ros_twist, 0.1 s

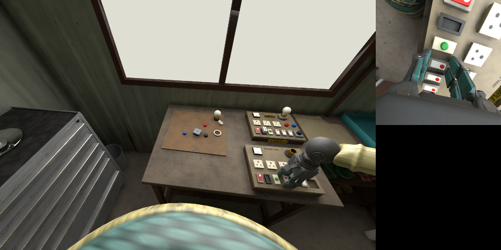R 478 -383 70, 1 0 -100, 100 7 1, 44. Base. Camera 130 14 691, 70 12 -71, 17 -99 0

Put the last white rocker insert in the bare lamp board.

twist: {linear: {x: 0.000, y: -0.001, z: -0.032}, angular: {x: 0.00, y: 0.00, z: 0.00}}
gripper: {position: 0.032}
cmd_vel: {linear: {x: 0.000, y: 0.000}, angular: {z: 0.00}}
